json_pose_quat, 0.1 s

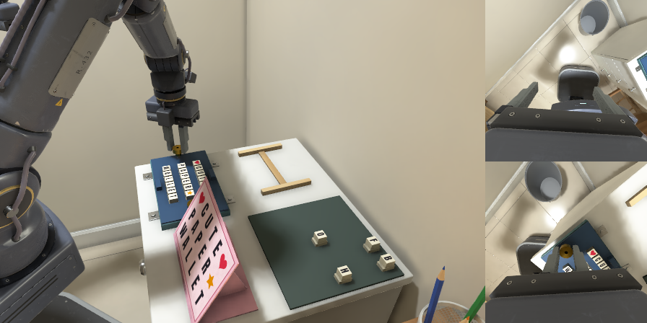R 462 -202 771, -1 -1 -100, 16 -99 0, 26. L 368 168 958, 0 0 -100, 0 -100 0, 110. Base. Camera -94 -667 1226, 72 37 -58, 46 -89 -1
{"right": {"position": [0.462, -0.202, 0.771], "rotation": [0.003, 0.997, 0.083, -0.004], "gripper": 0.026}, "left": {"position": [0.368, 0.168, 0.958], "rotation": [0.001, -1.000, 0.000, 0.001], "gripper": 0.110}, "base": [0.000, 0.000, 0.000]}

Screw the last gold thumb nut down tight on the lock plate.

{"right": {"position": [0.462, -0.202, 0.767], "rotation": [0.001, 0.997, 0.082, -0.003], "gripper": 0.020}}
